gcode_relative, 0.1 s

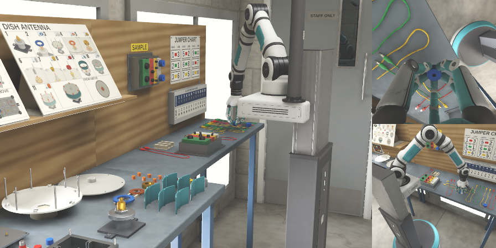R 408 -385 71, 0 0 -100, -10 100 0, 27, tips 0 -21 147, 20 -7 145, 12 17 146, -13 18 146, -19 -6 146. Base. Camera -515 1938 540, 46 -87 -19, -88 -47 0

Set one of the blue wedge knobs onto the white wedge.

G91 G1 X0.5 Y2.6 Z14.8 A-0.2 B0.2 C0.2 S11.8
